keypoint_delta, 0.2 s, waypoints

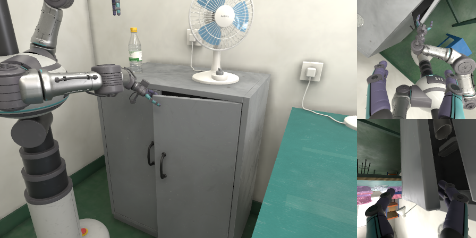R -78 306 929, 82 57 5, -6 -1 100, 67, tips 0 -40 96, 8 38 97, -8 38 97. L -212 -17 928, 0 100 0, 29 0 -96, 83, tips 0 50 96, 8 -49 97, -8 -49 97. Camera 677, 0 38 92, 100 0 0

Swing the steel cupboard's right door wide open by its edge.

R493499457503499505493502513t500500501i500500500m500500500 L500500500
